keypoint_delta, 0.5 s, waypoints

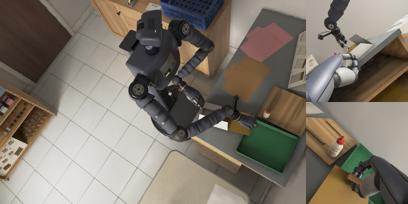R 202 1592 437, 15 99 -7, 91 -17 -39, 15, tips 14 32 124, 24 62 125, 6 62 126, -10 43 56, -22 42 50. L -113 1679 636, 40 82 -42, -56 57 59, 0, tips 32 -78 95, 29 -110 121, 6 -40 64, -10 -37 59, -22 -37 55. Base. Camera 2454, -23 90 37, 97 25 0

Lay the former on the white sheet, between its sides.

R470505515510499496484504507t502516495i499492497m499491497r500500500l501499501 L500500500t500500501i500500500m500500500r500500500l500500499 B500500500
